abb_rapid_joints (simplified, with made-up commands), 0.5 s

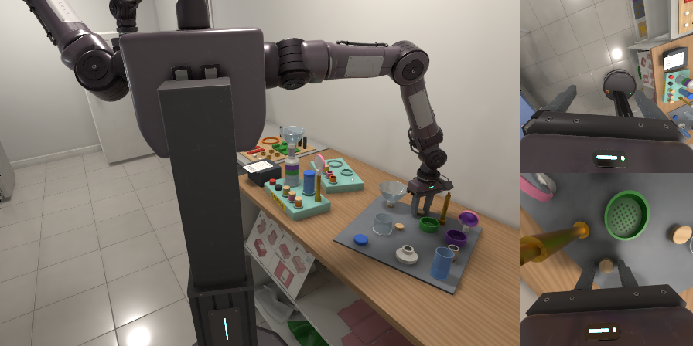R joints 54 91 -129 64 -17 26 -109, 130 -705 28, 0 1 -100, -18 98 1, 42. L joints -30 146 44 94 -84 46 133, 483 251 507, 0 0 -100, 0 -100 0, 110. Torso joints 898. Base. Camera -730 -56 662, 89 -9 -44, -12 -99 -5
T_ROB_R: MoveAbsJ [54.1,91.4,-128.9,64.2,-16.7,25.9,-108.5], v10, fine, tool0;
T_ROB_R: g_MoveTo 42.1;
T_ROB_L: MoveAbsJ [-29.7,146.2,44.2,94.2,-83.9,45.9,132.7], v10, fine, tool0;
T_ROB_L: g_MoveTo 110.0;
Set_torso [897.7];
Set_base [0.0,0.0,0.0];

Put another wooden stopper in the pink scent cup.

T_ROB_R: MoveAbsJ [54.1,91.3,-128.8,64.1,-16.8,26.0,-108.5], v10, fine, tool0;
T_ROB_R: g_MoveTo 2.1;
Set_base [0.1,0.0,0.0];
